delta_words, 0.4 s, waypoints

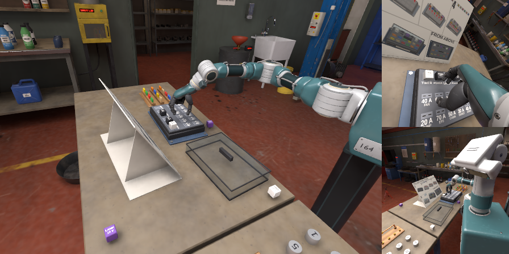R -23 447 847, -2 100 -2, -100 -1 6, 46, tips 15 16 124, 24 77 126, 6 77 126, -10 41 66, -22 39 59. Base. Camera 545, 3 53 85, 100 -5 0

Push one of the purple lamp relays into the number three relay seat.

R right 51 down 3 away 15 cw 25 tipright 1 open 1t500499500i500500500m500500500r500499501l501500500 B500500500
